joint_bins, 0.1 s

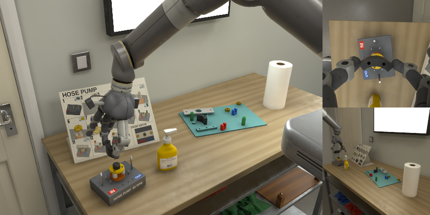R joints -70 48 -33 90 37 56 -9, 461 521 1008, -3 27 -96, 99 12 0, 56, tips 0 -41 176, 30 99 175, 0 39 178, -30 99 175. Torso joints 875. Base. Camera -307 716 1535, 80 -38 -46, -44 -90 -1

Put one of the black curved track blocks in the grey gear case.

131 135 133 124 129 124 122 70 128 128 128 128 128 128 128 128 128 128 128 128 128 128 128 128
